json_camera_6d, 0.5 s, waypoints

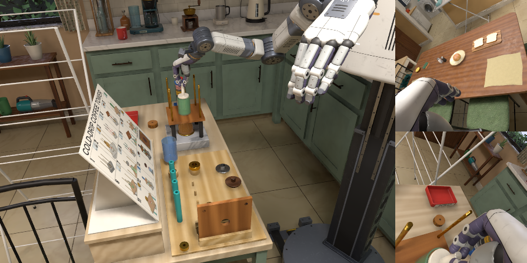R -64 -203 1271, 3 84 54, -77 -33 55, 4, tips 15 36 124, 25 54 125, 6 55 126, -11 42 56, -22 42 51. L 202 -83 520, 5 85 52, 76 -37 53, 96, tips 15 12 123, 21 -106 124, 4 -106 125, -13 -107 122, -28 -104 102. Base. Camera 773, -5 -85 -52
{"right": {"position": [-0.064, -0.203, 1.271], "rotation": [-0.641, 0.429, -0.637, -0.767, -0.328, 0.551], "gripper": 0.004, "thumb": [0.015, 0.036, 0.124], "index": [0.025, 0.054, 0.125], "middle": [0.006, 0.055, 0.126], "ring": [-0.011, 0.042, 0.056], "little": [-0.022, 0.042, 0.051]}, "left": {"position": [0.202, -0.083, 0.520], "rotation": [-0.644, -0.373, 0.668, 0.763, -0.369, 0.530], "gripper": 0.096, "thumb": [0.015, 0.012, 0.123], "index": [0.021, -0.106, 0.124], "middle": [0.004, -0.106, 0.125], "ring": [-0.013, -0.107, 0.122], "little": [-0.028, -0.104, 0.102]}, "base": [0.000, 0.000, 0.000]}

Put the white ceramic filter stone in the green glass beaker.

{"right": {"position": [-0.063, -0.193, 1.277], "rotation": [-0.641, 0.429, -0.637, -0.767, -0.329, 0.551], "gripper": 0.000, "thumb": [0.016, 0.048, 0.120], "index": [0.023, 0.048, 0.123], "middle": [0.006, 0.050, 0.123], "ring": [-0.011, 0.043, 0.056], "little": [-0.021, 0.041, 0.052]}, "left": {"position": [0.202, -0.083, 0.520], "rotation": [-0.644, -0.374, 0.668, 0.763, -0.369, 0.530], "gripper": 0.096, "thumb": [0.015, 0.012, 0.123], "index": [0.021, -0.106, 0.124], "middle": [0.004, -0.106, 0.125], "ring": [-0.013, -0.107, 0.122], "little": [-0.028, -0.104, 0.102]}, "base": [0.000, 0.000, 0.000]}
